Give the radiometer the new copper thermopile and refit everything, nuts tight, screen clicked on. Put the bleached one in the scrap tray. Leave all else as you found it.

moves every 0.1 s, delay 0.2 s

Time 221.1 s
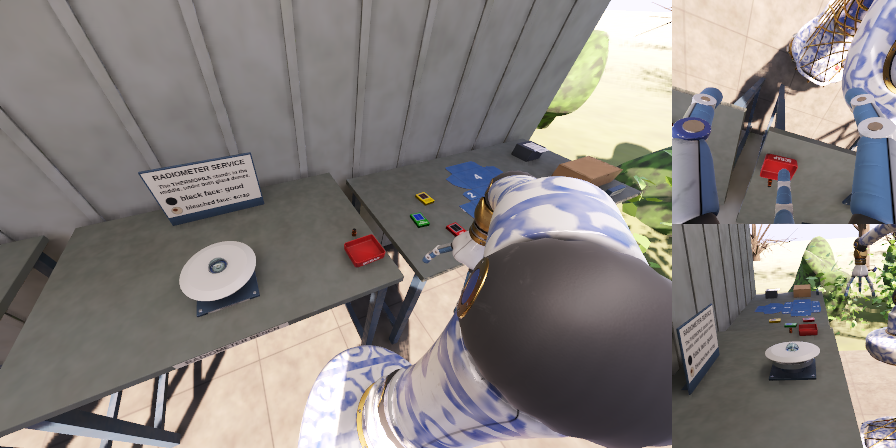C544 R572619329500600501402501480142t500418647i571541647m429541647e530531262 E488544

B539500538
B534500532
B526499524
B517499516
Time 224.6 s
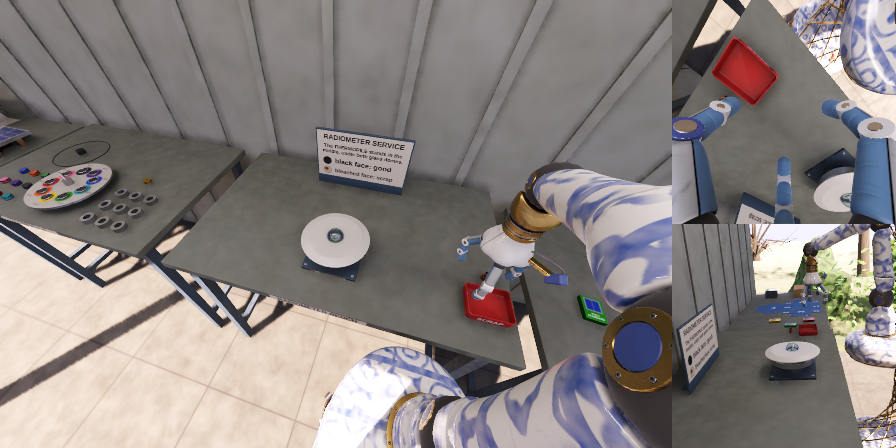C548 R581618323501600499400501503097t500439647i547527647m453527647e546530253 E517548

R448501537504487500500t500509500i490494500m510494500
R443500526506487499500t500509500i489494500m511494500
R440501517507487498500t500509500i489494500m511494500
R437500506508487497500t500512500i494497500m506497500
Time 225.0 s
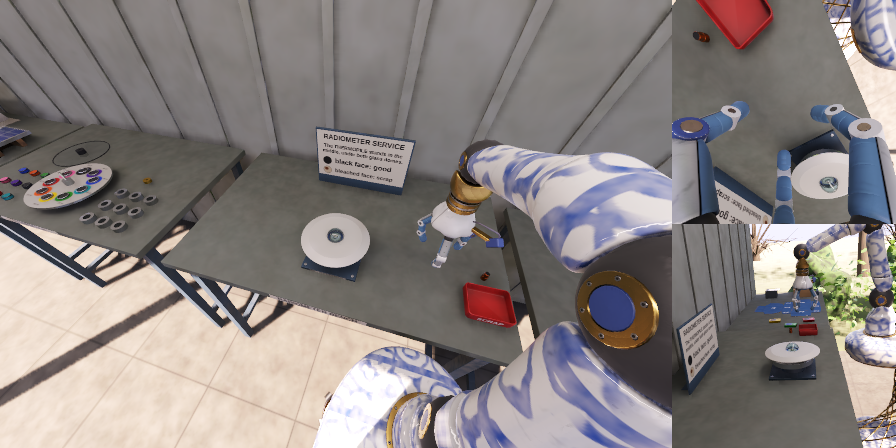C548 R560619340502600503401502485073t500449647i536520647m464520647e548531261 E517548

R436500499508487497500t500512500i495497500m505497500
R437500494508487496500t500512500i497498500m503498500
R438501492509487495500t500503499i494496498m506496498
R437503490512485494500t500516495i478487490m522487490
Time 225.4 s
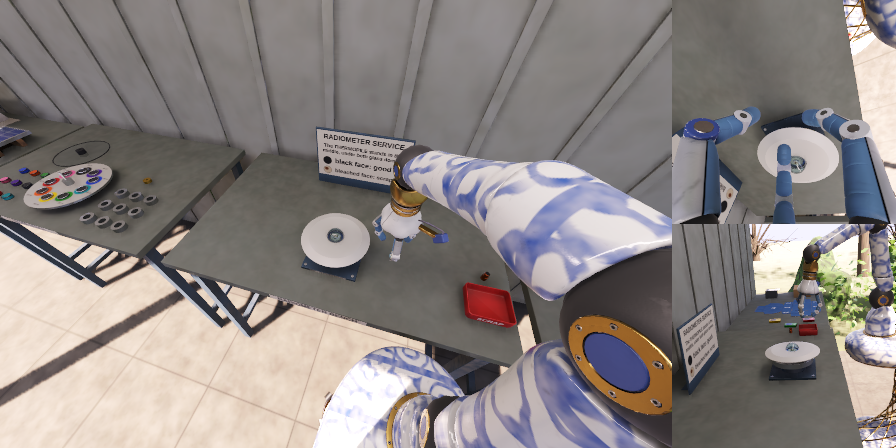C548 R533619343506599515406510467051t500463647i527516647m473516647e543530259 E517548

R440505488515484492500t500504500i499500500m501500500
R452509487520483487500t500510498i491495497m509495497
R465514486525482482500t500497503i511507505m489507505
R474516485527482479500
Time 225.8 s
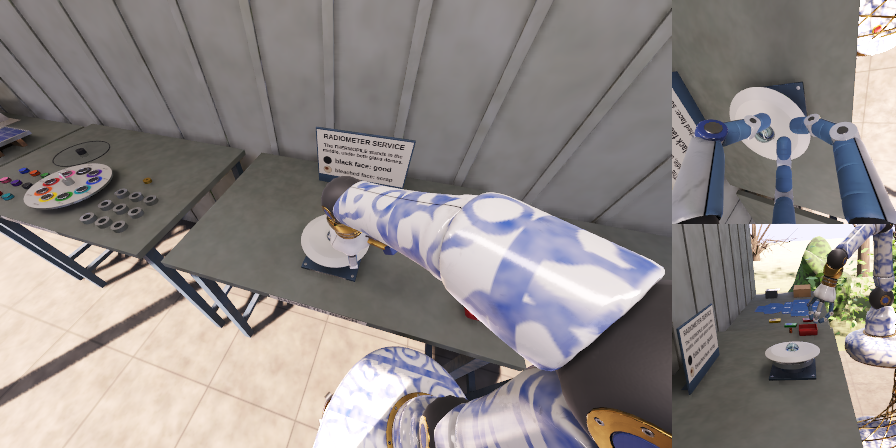C548 R507621339512593536418530451026t500474645i516509643m484509643e539530254 E517548

R480517486528483478500t500496502i509505503
R483516489528485478500m496502501e485514570
R482516491528487477500e464529588
R483519493528490476500
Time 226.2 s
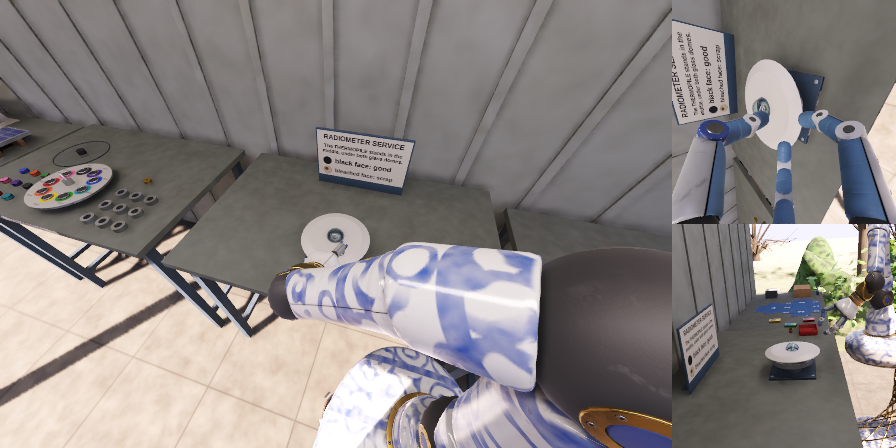C548 R497627333525565572449572453040t500471647i524514647m476514647e536531260 E517548

R486524493527493475500e417559559
R492526497524496478500e419558529
R498526501520498482500e431552508
R502521502514499487500e452540500
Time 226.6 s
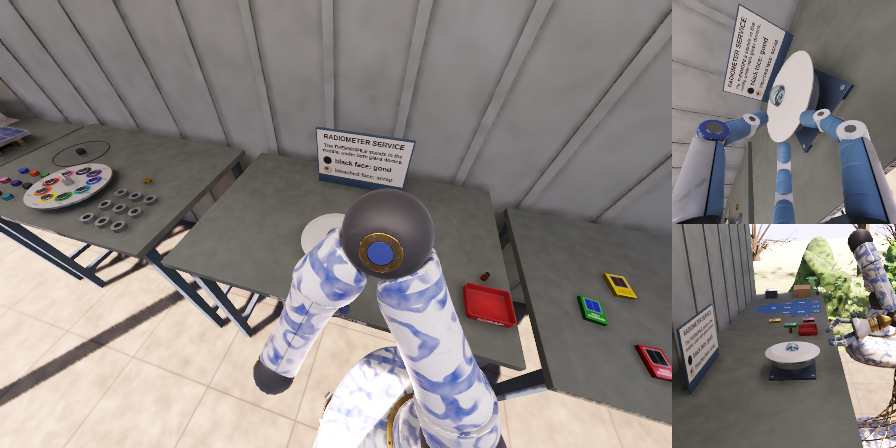C548 R491636330528523593483597481042t500471647i525515647m475514647e514548292 E517548

R502514502509500492500e470528499
R502507502505500496500e485515499
R501502501
hold
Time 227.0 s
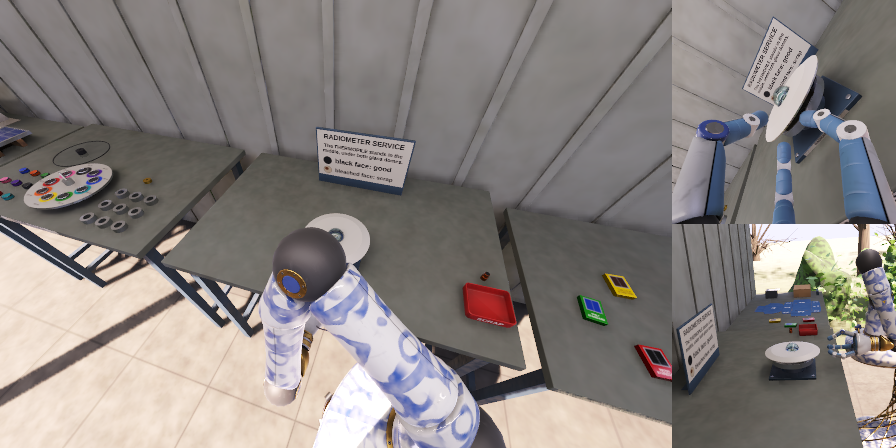C548 R491643331529501596500600500042t500471647i525515647m475514647e491566294 E517548

hold
R498509510t500504500i497498500m503498500e495503498
R497516520500501500500t500506500i495497500m505497500e489508494
R500512524t500506500e492504493
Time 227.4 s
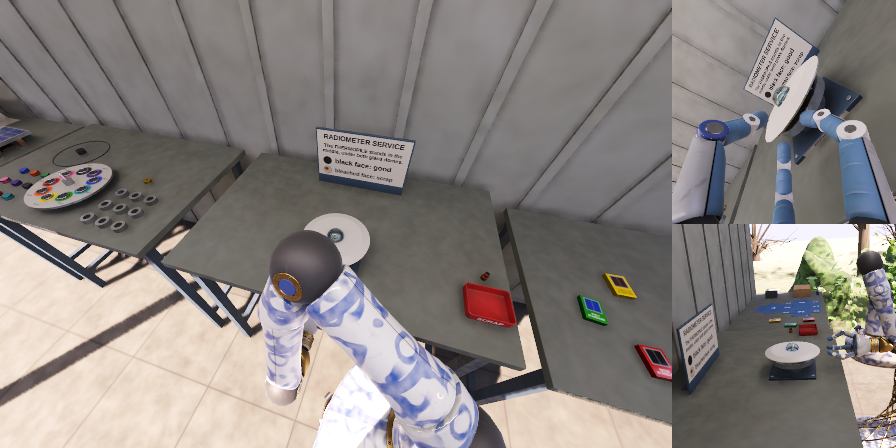C548 R491644332529500596500600500042t500471647i525515647m475514647e490567294 E517548

R505504525t500506500i495497500m505497500e497496493
R508497525t500506500i495497500m505497500e503491495
R508494523t500506500i495497500m505497500e507489499
R507493518t500506500i495497500m505497500
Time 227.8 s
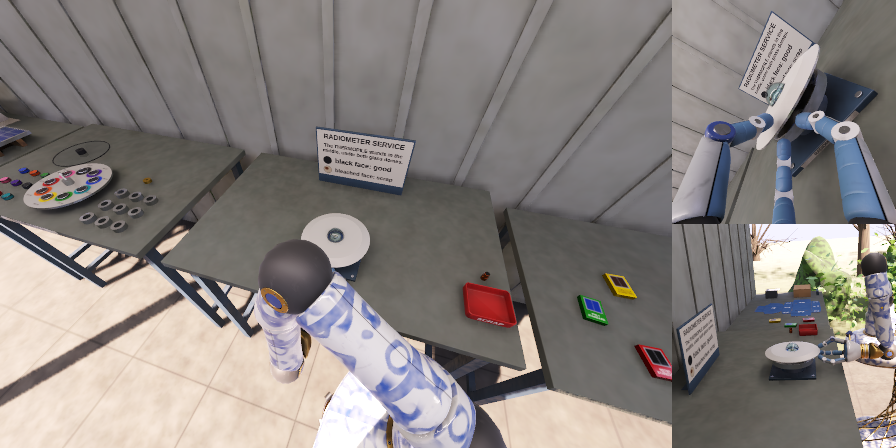C548 R491648343530499595500600501029t500478647i520511647m481511647e487569291 E517548

R504495511t500506500i495497500m505497500
R501497505t500506500i495497500m505497500
Rt500506500i495497500m505497500
R501498500t500506499i495497499m505497499
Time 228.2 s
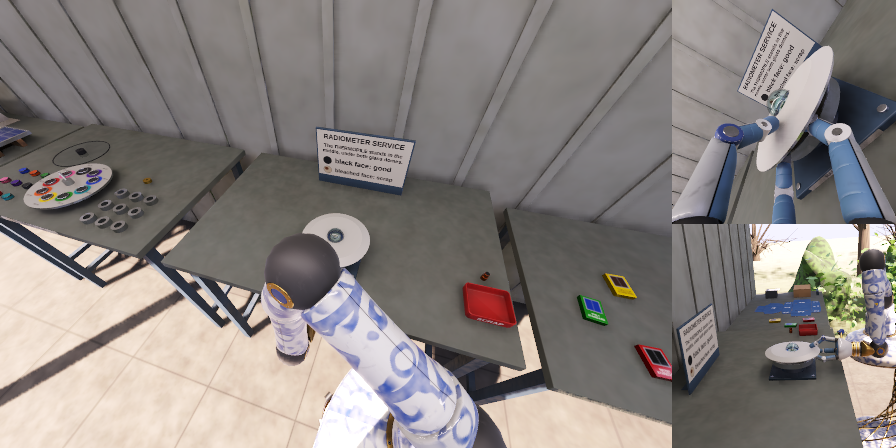C548 R494645349530500595500600500017t500485647i515509647m485508647e489566291 E517548

Ri495497499m506497499
R500499500t500500499i495497499m501499499
R500499500i495496499
Ri495496499
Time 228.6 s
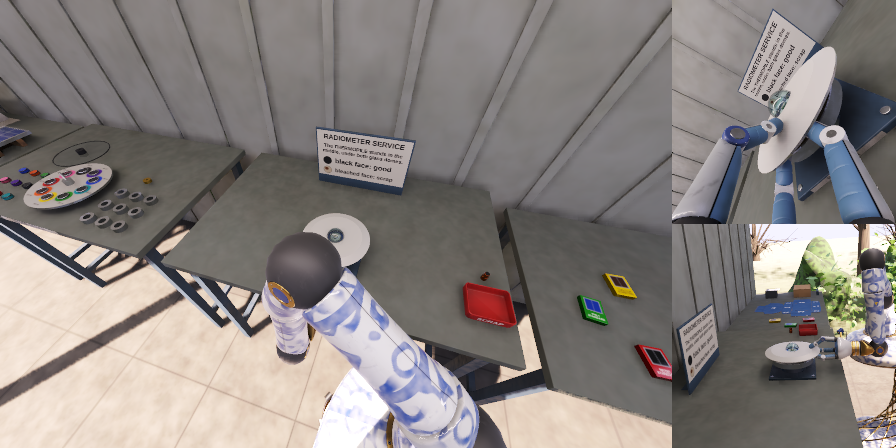C548 R494645349530500596500600500006t500490647i510507647m491506647e490565291 E517548

R500498500t500501499i498497498m501498499
Rt500515492i481487486m519488487
Rt500528481i466479467m534479469
R500497500t500535472i459474451m541475453
R500495499i463475455m536476457
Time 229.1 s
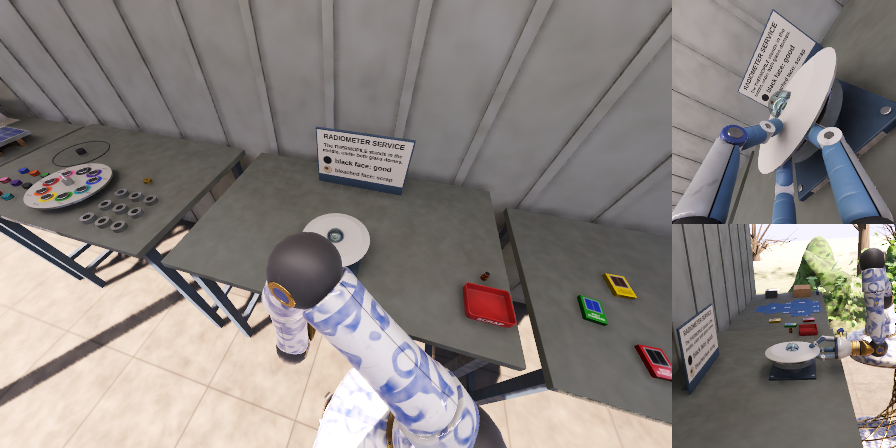C548 R494645349530500595500600500004t500491646i507507647m491506646e490565291 E517548

R500493499t500532473i465474456m535476458
R500493499i464475455
R500491499
R500489499
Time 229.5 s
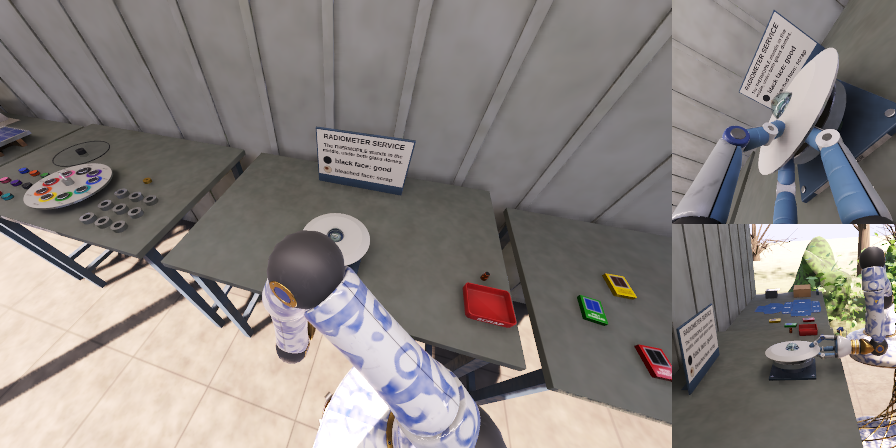C548 R494643350530500596500600500000t500494645i503506645m497506644e491563291 E517548

R501487500
R501484500
R500480500
R500479500
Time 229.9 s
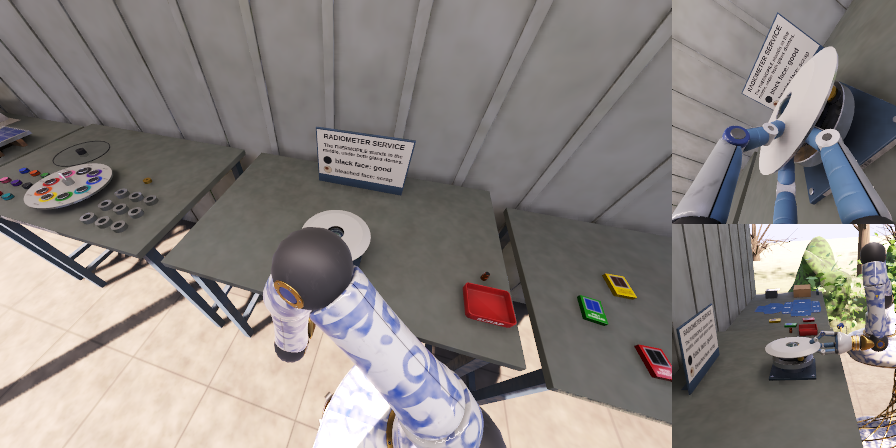C548 R494639349530500596500600500000t500494645i503506645m497506644e494559289 E517548

R500486500
Ri464475454
hold
hold
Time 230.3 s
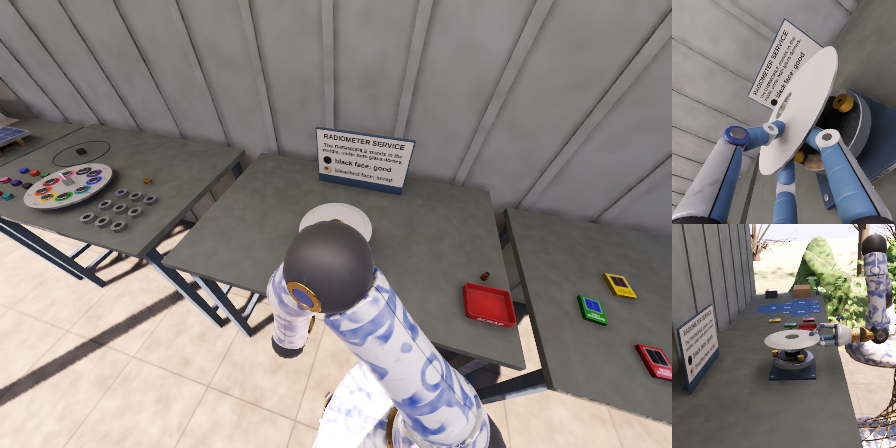C548 R494631349530500596500600500000t500494645i503506645m497506644e498553285 E517548

R488500498t500531474
R474500495
R461501492
R453502490
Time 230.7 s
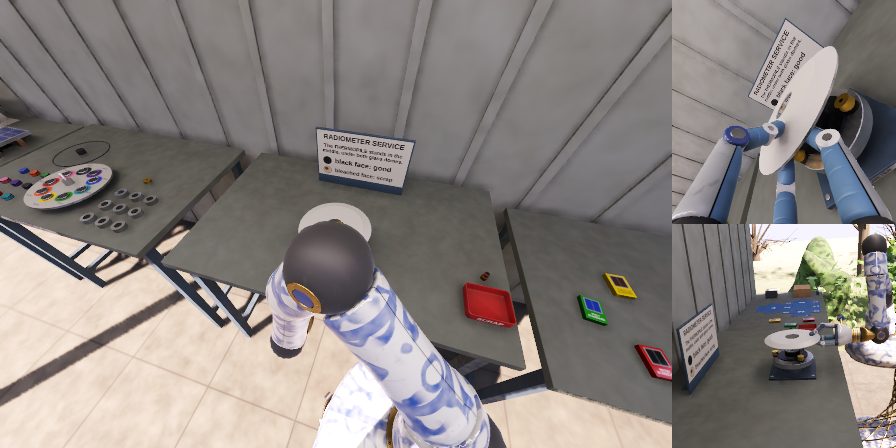C548 R493631349530500596500600500000t500494645i503506645m497506644e497554285 E517548

R448502489
R448502490
R448502490i464475455
R448503490
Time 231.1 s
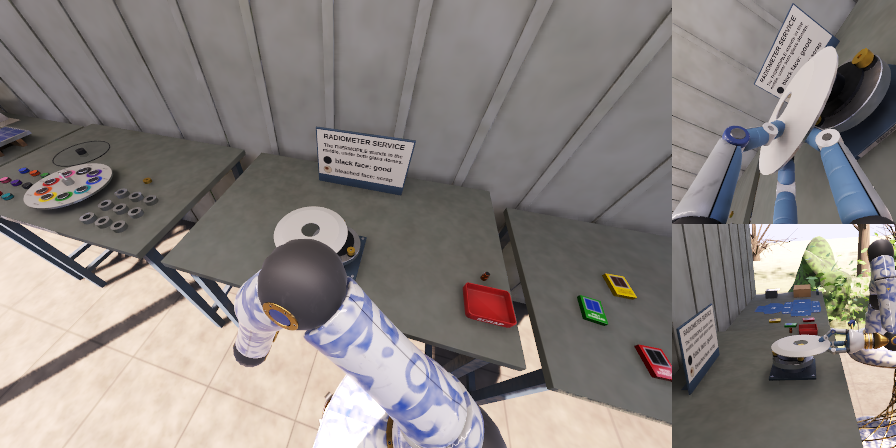C548 R473632345530500595500600500000t500494645i503506645m497506644e490559282 E517548

R449506489
R451511487
R456521485e472534483
R462531484501499499500
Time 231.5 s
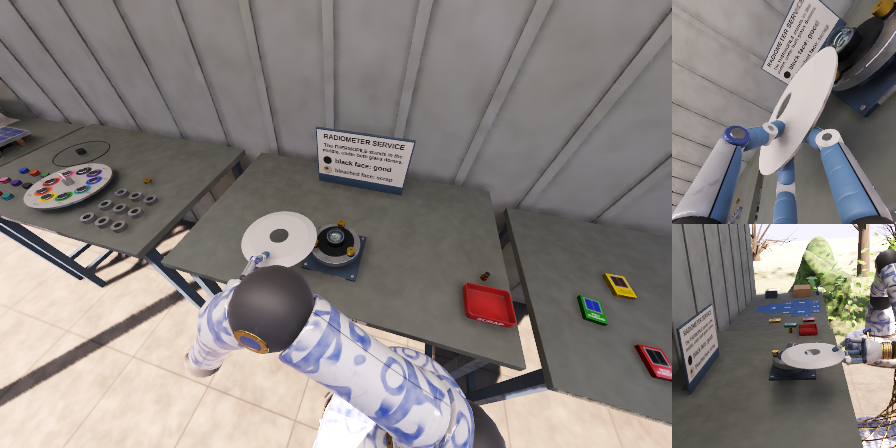C548 R450633341531500595500600500000t500494645i503506645m497506644e480568279 E517548

R469538483e475543481
R476542485e479543480
R484539488t500531475
R492532494
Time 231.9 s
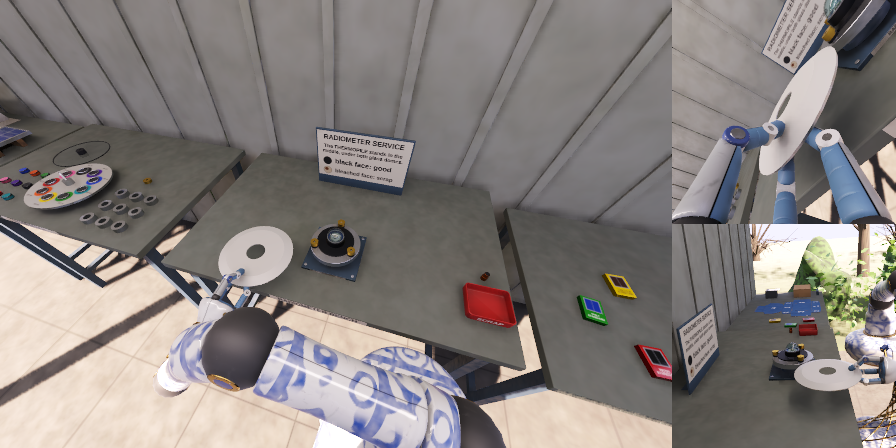C548 R433646334531500595501600500000t500494645i503506645m497506644e468585272 E517548

R498525498
R500519500
R500513500
R500509500
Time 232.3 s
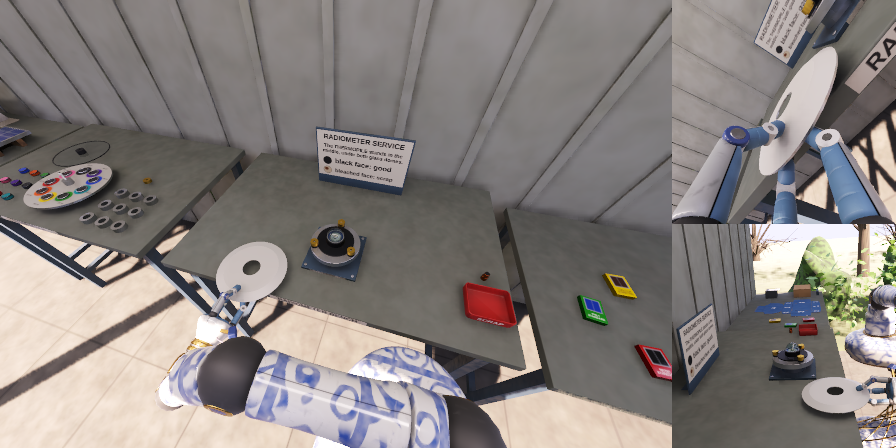C548 R428659331530499595501600500000t500494645i503506645m497506644e463600269 E517548

hold
Rm535476458
hold
hold
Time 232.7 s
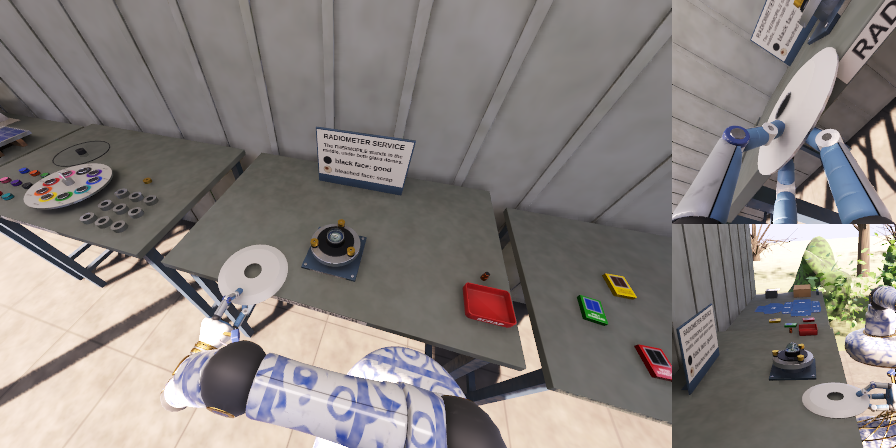C548 R428664331530499595501600500000t500494645i503506645m497506644e463603269 E517548

R500501500t500517489i478485481m521486482
Rt500501500i499500500m501500500
Rt500499500i501500500m499500500
R501501500499500501500t500499500i501501500m499501500
Rt500499499i502501500m499501500
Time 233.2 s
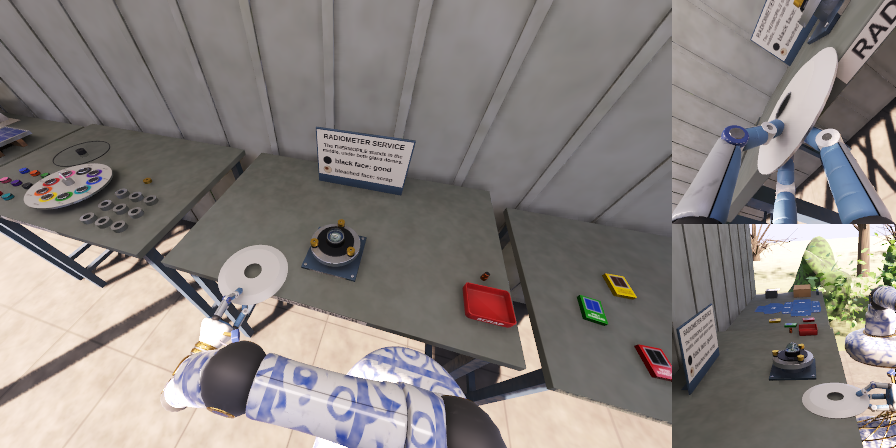C548 R428665331530499595501600500000t500492645i503506645m496506644e463603269 E517548

Rt500499499i501501499m499501499
R500501501t500492500i509504500m492504501
R500501499t500483500i514506500m486506501
R498503493t500480500i515506501m484506502
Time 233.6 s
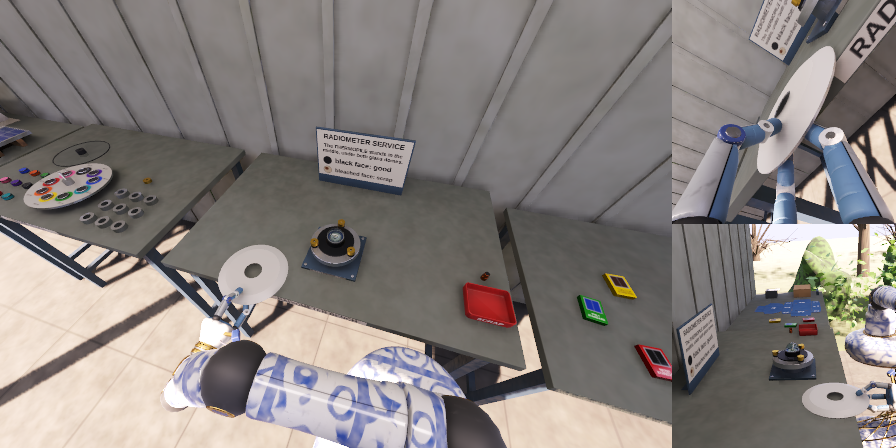C548 R428665331530500595500600500005t500489646i507508646m494507645e463603269 E517548

R495506484t500489501i512504501
R491506470t500497501
R488502461500500503500e495506471
R491491471498501516500m498501500
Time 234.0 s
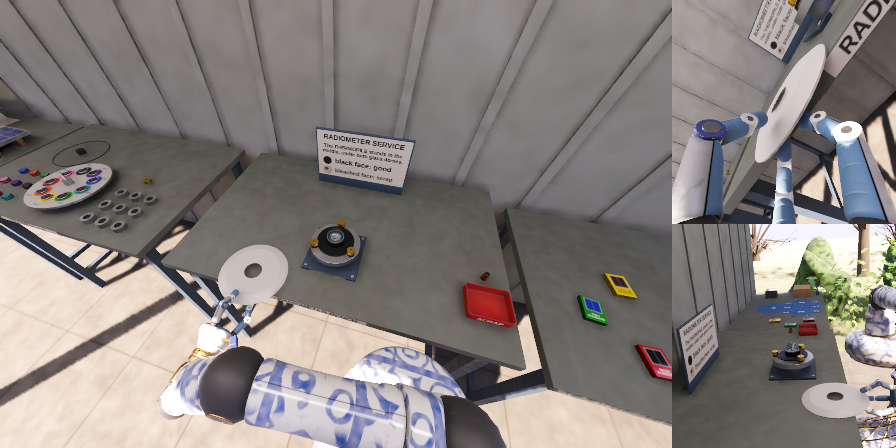C548 R427667326530500595500600499038t500470646i522513646m478513646e462605267 E517548

R497479487496502531500
R502470498492506542500m499500500
R504466501489510549500
R508465505487515551500
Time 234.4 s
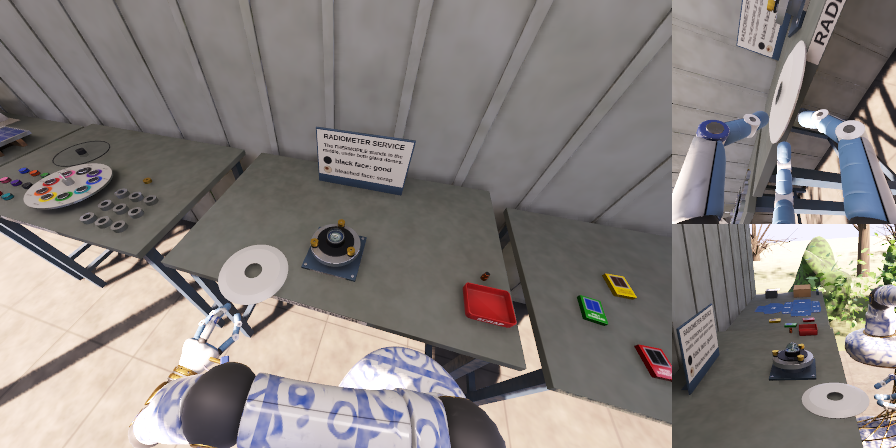C548 R424663316530510595477597497040t500472647i524514647m476514646e462599260 E517548

R513467510485519549500
R514468512484523546500
R515469512483527543500
R516470513482532541500
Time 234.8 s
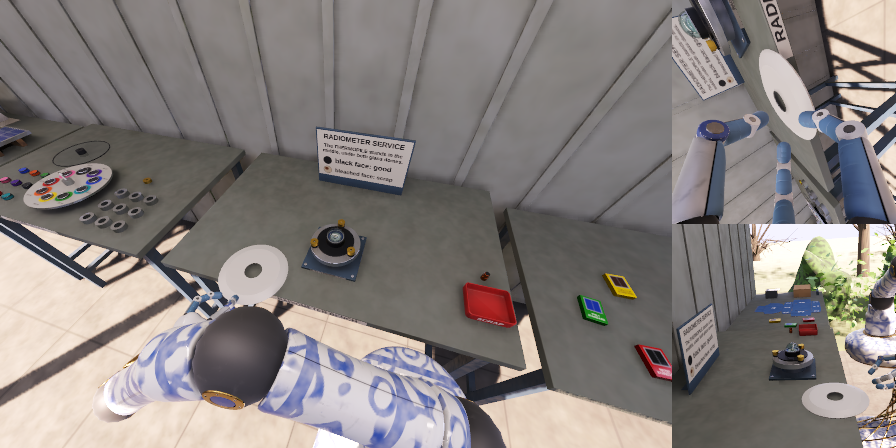C548 R428649318526553581412548497040t500472647i524514647m476514646e475570268 E517548

R517471515482536538500
R519474518483539534500
R522477520484543530500
R525482522487546526500
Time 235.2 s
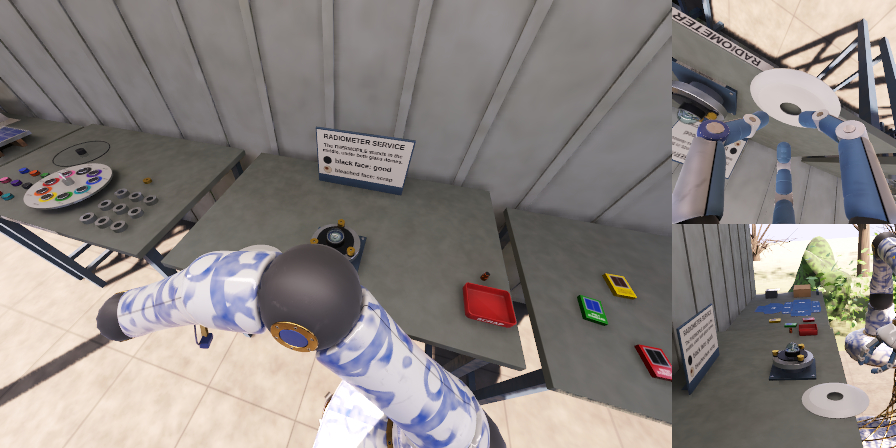C548 R434637323517583553408495538040t500472647i524514647m476514646e494552277 E517548

R527487525489549522500
R528492526493550518500
R529497526497551514500
R530499526500552511500
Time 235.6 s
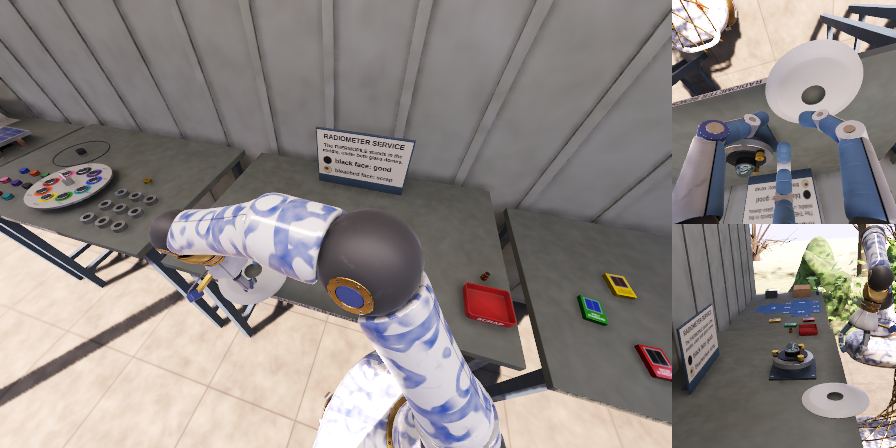C548 R445630332510596527460479589040t500472647i524514647m476514646e507545282 E517548

R530500526501553510500
R530501527501554509500
R529501526501553508500
R529501526501554507500
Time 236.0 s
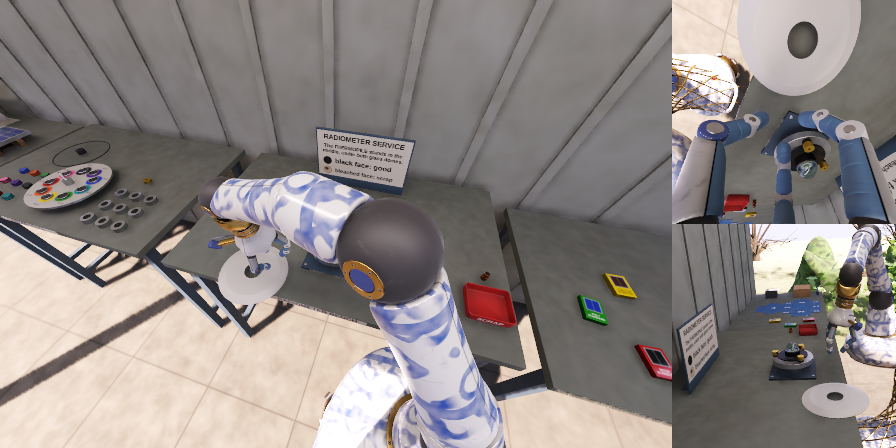C548 R458630343510598517539480590040t500472647i524514647m476514646e512544284 E517548

R529501526502553506500
R530501526502554504500
R529502526502554503500
R529505525502554503500
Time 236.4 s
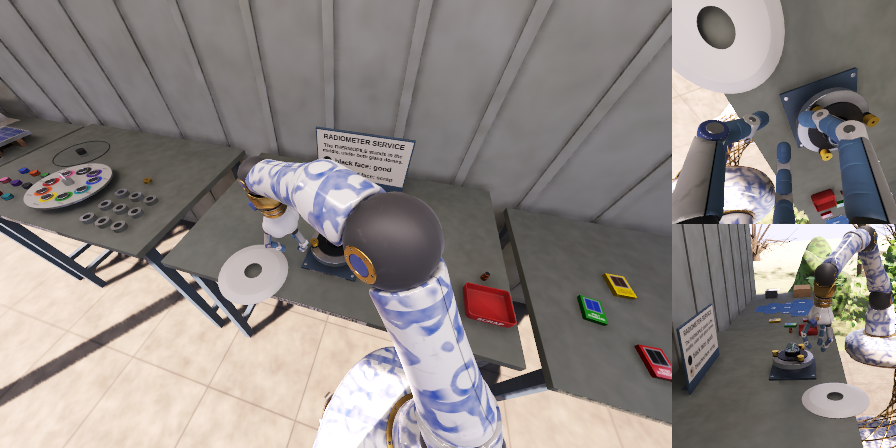C548 R470631354511599510593486533040t500472647i524514647m476514646e514545287 E517548

R526509523503552502500
R516515514503546501500
R506521506504538501500e495507507
R501518501504526500500
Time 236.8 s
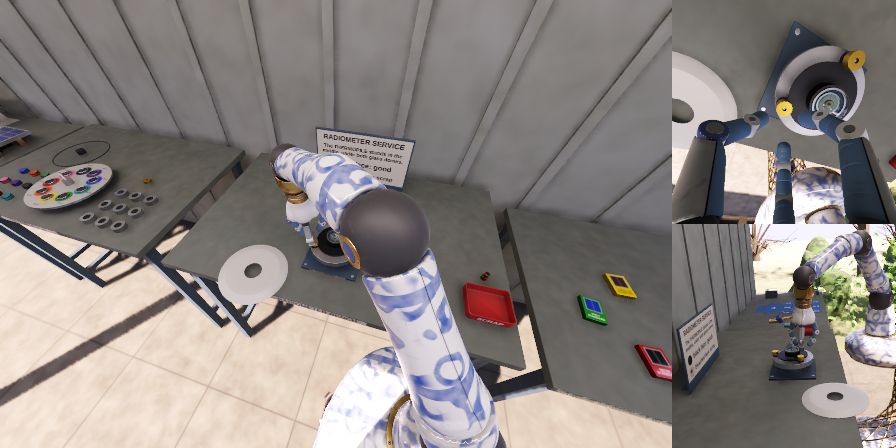C548 R482634364512599503589491455040t500472647i524514647m476514646e513549293 E517548

R501512500503516500500
R500506499501508500500
hold
R500499500
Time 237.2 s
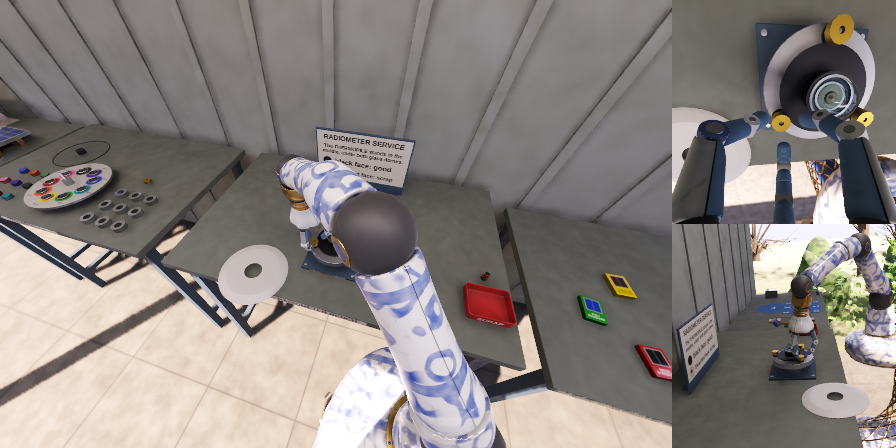C548 R483640365512599503569493428040t500472647i524514647m476514646e511551295 E517548

hold
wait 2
R500506501t500506500i495497500m505498500
R499512501t500512500i490494500m509495500
R499512501t500512500i490494500m510494500
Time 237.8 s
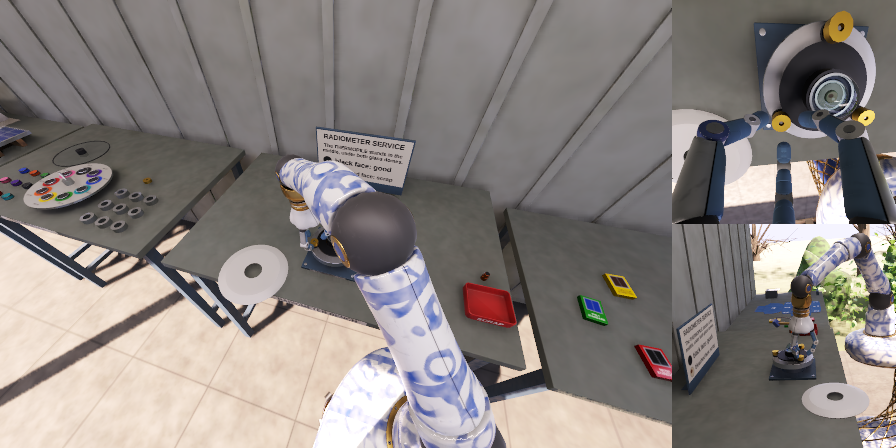C548 R483641364512599502568493427040t500472647i524514647m476514646e511552295 E517548

R499508501m510494500
R500504500500496501500t500505498i494497497m506497497
R500502500499491500500t500511494i485491491m513492492
R500501500498481500500t500517490i477486484m521488485
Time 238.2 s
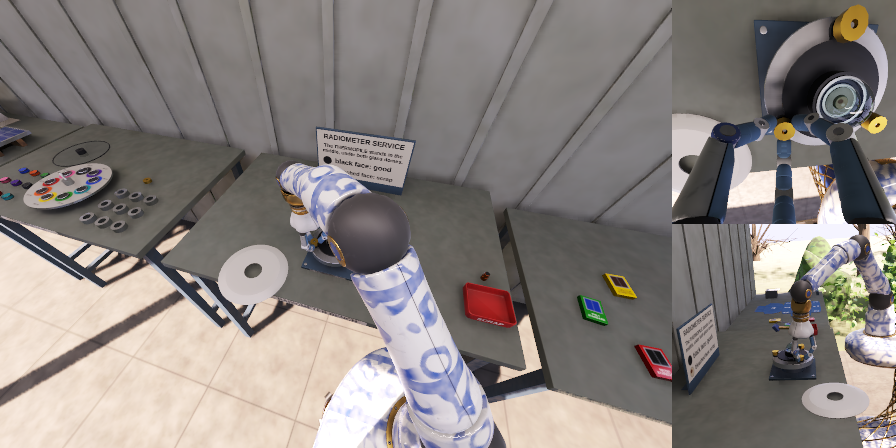C548 R482645365512599502568493427021t500482647i516509647m484509647e510553296 E517548

R500501500496471499500t500515492i480487487m519490488
R500500499495457499500t500515492i480485486m521490487
R500500500493446499500t500511495i486488491m515493492
R500500500492442499500t500512494i484486489m518492490
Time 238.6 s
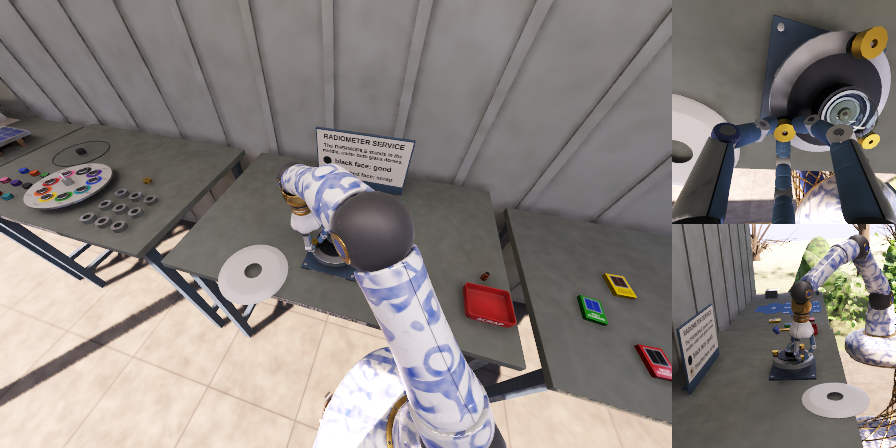C548 R482645365512599503585491447018t500484646i514510646m484508646e511553297 E517548

R500500500492441499500t500514492i482485487m520490488
R500500500493441499500t500516491i480484485m523489485
R500500500493441498500i481484486
R500500500492441498500
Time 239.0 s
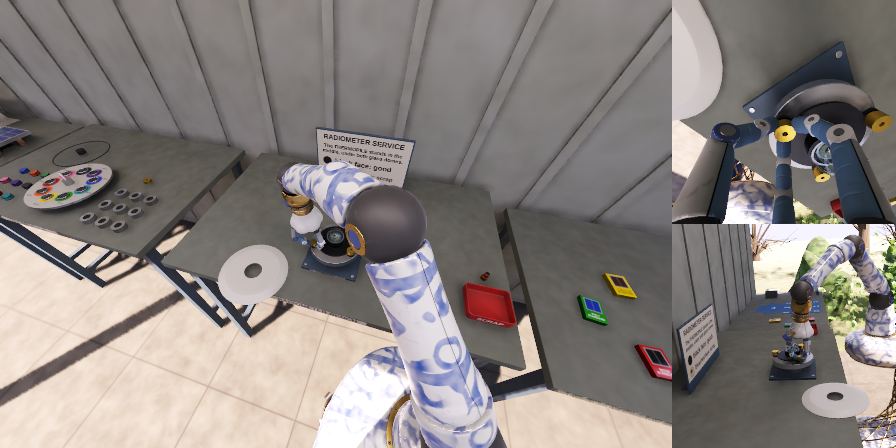C548 R482645365512599503598488518018t500484646i514510646m484509646e516553300 E517548

R500500500492440498500i482484487
R500500500492440499500
R500500499492440498500
R500500500492441498500i483484488e513504509
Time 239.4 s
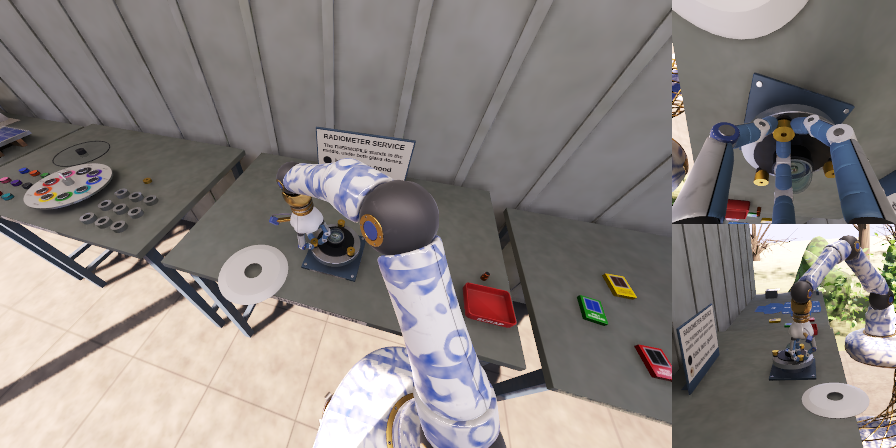C548 R482645365512599503537493593018t500483645i513509645m484508646e520553302 E517548

R500500500492441498500
R500500500492440498500i485484489
R500500499493440498500
R500500499493441498500
